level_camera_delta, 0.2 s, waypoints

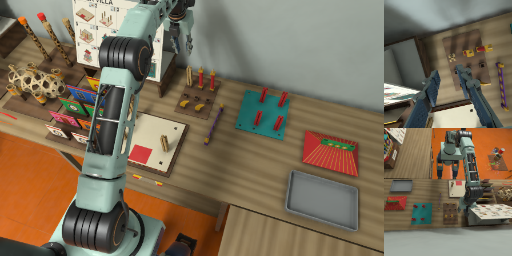R -54 708 815, 5 98 17, 95 0 -32, 36. Base. Camera 1745, -2 85 53, 100 3 0

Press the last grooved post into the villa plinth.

R517556515502500499500 B500500500
